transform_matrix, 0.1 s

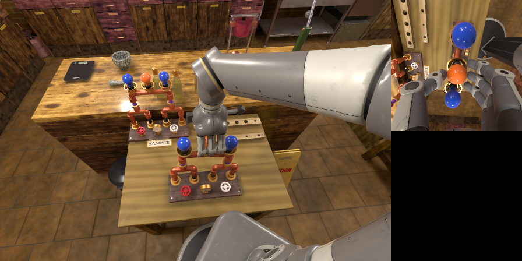R 292 332 399, 0 0 -100, -76 -65 0, 45, tips 0 -34 176, 30 31 178, 0 34 178, -30 29 178. Base. Head 32 55. Camera 1 195 922, 48 30 -82, 53 -85 0
matrix: 0.649 -0.761 -0.001 0.292 -0.761 -0.649 -0.003 0.332 0.002 0.003 -1.000 0.399; gripper: 0.045; thumb: 0.000 -0.034 0.176; index: 0.030 0.031 0.178; middle: 0.000 0.034 0.178; ring: -0.030 0.029 0.178
base: 0.000 0.000 0.000
head: 0.563 0.965

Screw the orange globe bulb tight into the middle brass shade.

matrix: 0.636 -0.772 -0.001 0.293 -0.772 -0.636 -0.003 0.334 0.002 0.003 -1.000 0.399; gripper: 0.033; thumb: 0.000 -0.023 0.173; index: 0.030 0.027 0.177; middle: 0.000 0.027 0.177; ring: -0.030 0.024 0.177
head: 0.561 0.965
